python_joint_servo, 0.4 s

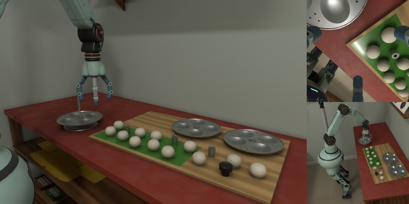R joints -23 29 106 -3 42 88, 439 183 145, -1 -1 -100, 45 -89 0, 110, tips 0 -64 147, 55 32 147, -54 31 147. Torso joints 312. Base. Camera -65 -573 362, 72 64 -26, 66 -75 -1
arm.servo_j([-0.395, 0.499, 1.850, -0.060, 0.731, 1.540])
arm.gripper.move(0.110)
arm.move_thumb(0.000, -0.064, 0.147)
arm.move_index(0.055, 0.032, 0.147)
arm.move_middle(-0.054, 0.031, 0.147)
torso.move(0.312)
base.move(0.000, 0.000, 0.000)

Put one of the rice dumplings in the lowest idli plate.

arm.servo_j([-0.249, 0.627, 1.774, -0.037, 0.663, 1.363])
arm.gripper.move(0.097)
arm.move_thumb(0.000, -0.057, 0.147)
arm.move_index(0.044, 0.025, 0.147)
arm.move_middle(-0.044, 0.026, 0.147)
